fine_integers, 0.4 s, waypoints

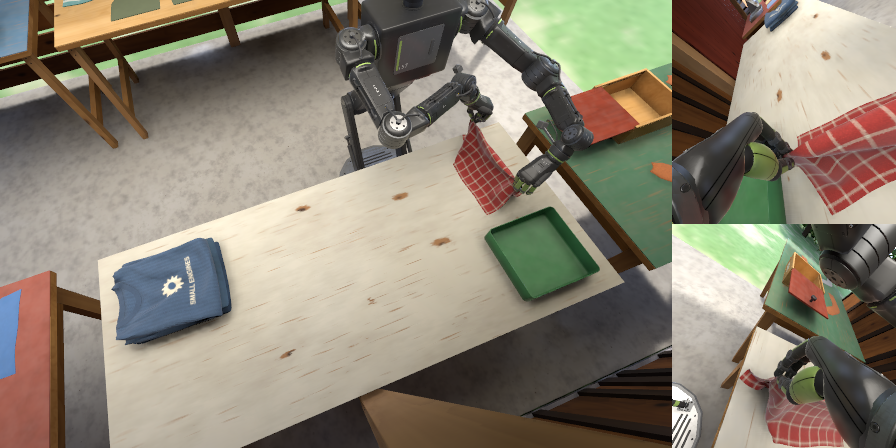R 277 191 142, -1 1 -100, 23 97 1, 0, tips 15 46 121, 23 54 124, 5 53 124, -10 43 56, -22 42 51. L 583 189 123, 0 0 -100, -18 98 0, 0, tips 14 -36 125, 20 -50 126, 4 -49 125, -12 -47 122, -28 -49 109. Base. Camera 953 -585 1138, -42 12 -90, 36 93 -4
27728,19120,14203,-3694,-31086,-103,0,1521,4641,12084,2310,5376,12424,484,5324,12379,-1046,4270,5586,-2201,4198,5094,58341,18890,12308,2844,-31281,-35,0,1421,-3622,12512,2022,-5011,12554,372,-4917,12486,-1246,-4657,12178,-2788,-4901,10933,0,0,0

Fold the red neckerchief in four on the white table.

28421,19549,17330,-3835,-31141,-64,0,2017,7295,10539,1987,3816,11683,499,3753,11482,-1066,4289,5558,-2126,4118,5165,59886,19301,15893,3139,-31222,-38,0,1615,-5446,11863,1960,-3924,12164,412,-4576,12327,-1244,-4725,12176,-2781,-4923,10931,4,-1,0
